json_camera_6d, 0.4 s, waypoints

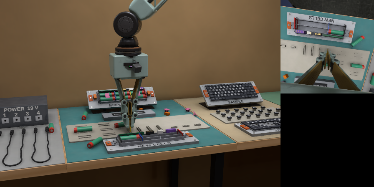R -40 98 1174, 0 97 24, -96 7 -27, 2. Base. Camera 421, 0 -97 -24
{"arm": {"position": [-0.040, 0.098, 1.174], "rotation": [0.275, 0.227, -0.934, -0.962, 0.068, -0.266], "gripper": 0.002}, "base": [0.000, 0.000, 0.000]}

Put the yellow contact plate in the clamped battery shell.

{"arm": {"position": [0.001, 0.072, 1.133], "rotation": [0.275, 0.227, -0.934, -0.962, 0.068, -0.266], "gripper": 0.000}, "base": [0.000, 0.000, 0.000]}
